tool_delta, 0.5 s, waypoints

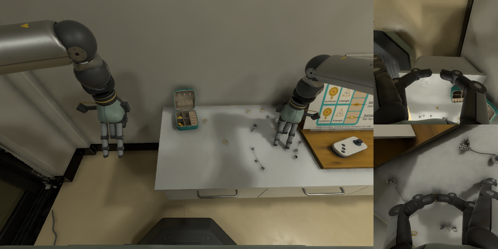R 423 574 450, 0 100 -1, -29 -1 -96, 2, tips 0 -11 129, 23 96 135, 0 8 130, -23 94 136. L -226 449 346, 0 100 1, 1 -1 100, 14, tips 0 17 129, 23 -103 129, 0 -15 131, -23 -103 129. Base. Head 0 50. Camera 581, 0 77 64, 100 0 0

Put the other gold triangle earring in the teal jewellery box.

R437509463501500519498t500502499i500500501m500498498r500503498 L500500500500499500499t500500499i500500499m500500499r500500499 B500500500 E499500
